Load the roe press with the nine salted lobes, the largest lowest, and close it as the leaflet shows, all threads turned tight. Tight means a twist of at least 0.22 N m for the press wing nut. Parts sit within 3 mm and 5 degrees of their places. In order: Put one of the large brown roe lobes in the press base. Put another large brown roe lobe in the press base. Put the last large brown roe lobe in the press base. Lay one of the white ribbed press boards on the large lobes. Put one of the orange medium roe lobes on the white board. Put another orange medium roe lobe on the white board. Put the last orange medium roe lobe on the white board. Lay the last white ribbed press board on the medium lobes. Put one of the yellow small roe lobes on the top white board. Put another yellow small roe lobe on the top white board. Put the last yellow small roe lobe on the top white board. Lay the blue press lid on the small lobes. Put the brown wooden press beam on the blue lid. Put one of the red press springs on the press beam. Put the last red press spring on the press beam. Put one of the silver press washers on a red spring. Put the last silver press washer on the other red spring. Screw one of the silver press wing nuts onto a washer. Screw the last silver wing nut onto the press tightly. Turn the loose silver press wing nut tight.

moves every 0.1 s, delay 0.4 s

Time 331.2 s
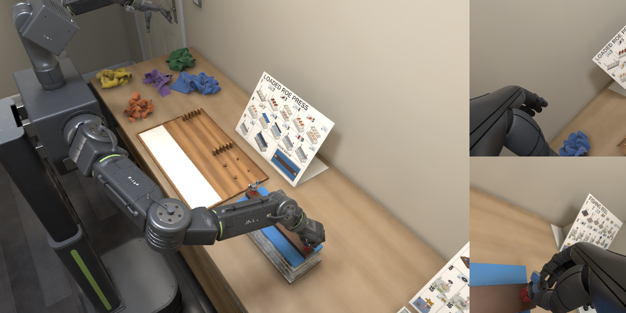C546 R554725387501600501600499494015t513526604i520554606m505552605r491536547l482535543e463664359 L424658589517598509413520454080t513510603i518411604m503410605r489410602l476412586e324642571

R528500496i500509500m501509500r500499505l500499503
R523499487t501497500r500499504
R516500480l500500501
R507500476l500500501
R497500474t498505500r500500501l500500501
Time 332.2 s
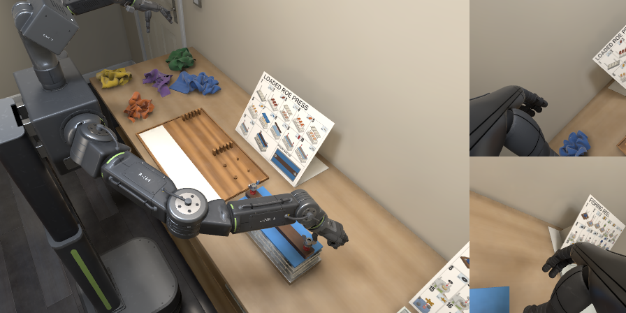C546 R567724385500600500600500494048t517508605i520569606m506569605r492534555l481533548e471669370 L424658590517598509413520454080t513510603i518411604m503410605r489410602l476412586e324642571

R482499520t499496500
R491499525t500495500
R500499526t502495500
R510499523t503496500
R517499517t504497500
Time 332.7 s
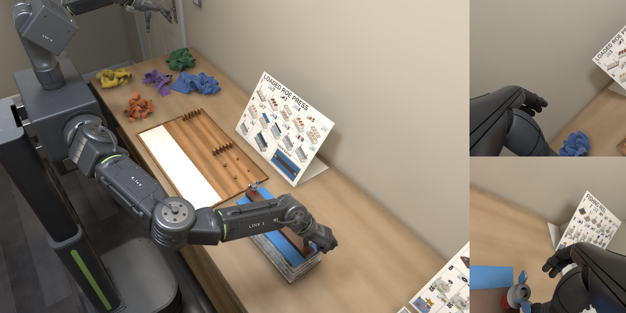C546 R558725383500600500600499494043t510514604i520569606m506569605r492534555l482533549e465666361 L424658589518598509413520454080t513510603i518411604m503410605r489410602l476412586e324642571

R522499508t505499500
R524499499t506501500
R522499489t505504500
R516500481t503506500
R507500476t501507500
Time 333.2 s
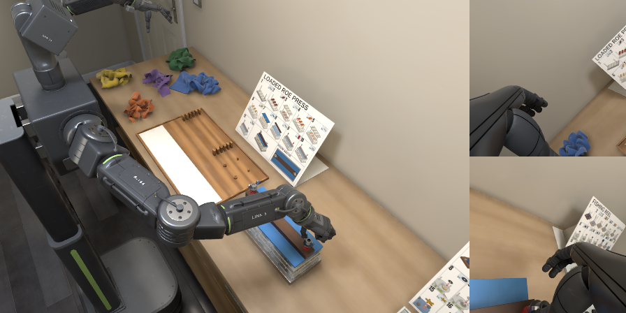C546 R560725392500600500600500494051t509506604i520569606m506569605r492534555l482533550e467668364 L424658589517598509413520454080t513510603i518411604m503410605r489410602l476412586e324642571

R498500474t499507500
R488499476t497506500
R480499480t495505501
R475500489
R473500499t494499500
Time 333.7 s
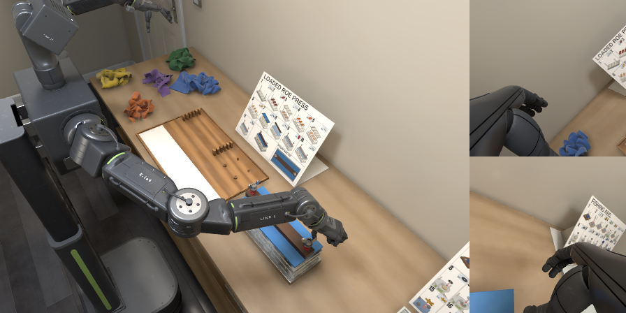C546 R568725387500600500600500494049t517507604i520569606m506569605r492534555l482533550e472670371 L424658590517598509413520454080t513510603i518411604m503410605r489410602l476412586e324642571

R476500510t495496500
R481500518t497494500
R489500523t499493500
R498500526t501494500e507501508
R508499524t502495500
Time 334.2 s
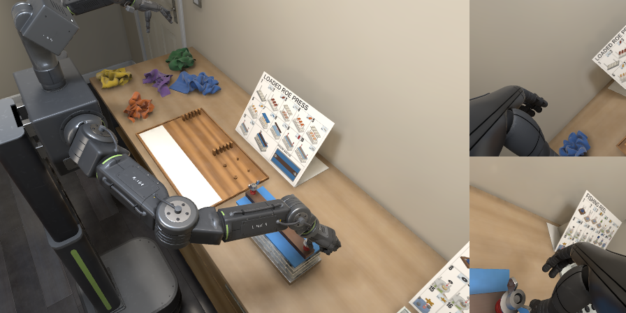C546 R560725382501600500600499494040t512516604i520569606m506569605r492534555l482533550e466667363 L424658589517598509413520454080t513510603i518411604m503410605r489410602l476412586e324642571

R516499519t503496500
R522499510t505498500
R524499501
R522499491t506503500
R517499483t504506500
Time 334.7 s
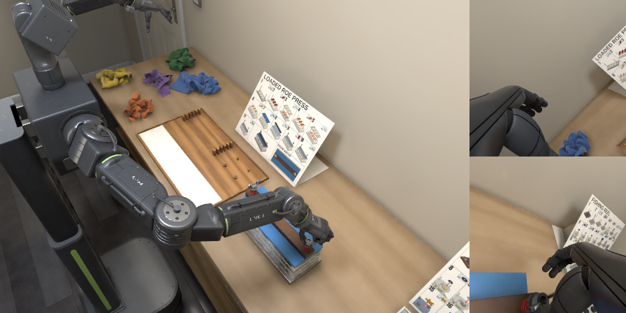C546 R559725390500600500600500494049t508508604i520569606m506569605r492534555l482533550e466666362 L424658589517598509413520454080t513510603i518411604m503410605r489410602l476412586e324642571

R509499476t502507500
R500499474t500508501
R490500475t498508501
R482500479t496506500
R476500487t494503500
